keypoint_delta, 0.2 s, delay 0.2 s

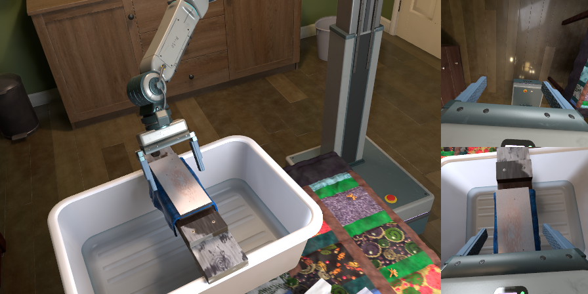R -157 659 731, 24 86 -44, -88 0 -47, 110. L 975 517 821, 0 100 0, -93 0 -36, 110. Camera 1595, -5 62 78, 100 8 0

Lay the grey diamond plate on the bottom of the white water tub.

R500509500466499480536500519 L500500501500499499500500499
